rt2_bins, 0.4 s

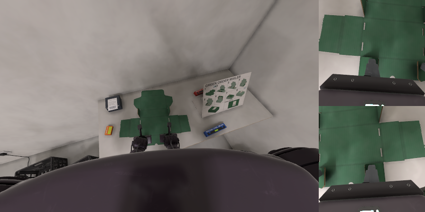R 336 -81 850, 42 -1 -91, -1 -100 0, 0. L 336 84 851, 42 0 -91, -1 -100 0, 0. Base. Head -5 59. Camera 121 -6 1636, 51 -5 -86, -9 -100 0

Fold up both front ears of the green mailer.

0 128 125 156 128 128 128 255 127 131 156 128 128 128 255 128 128 128 128 128
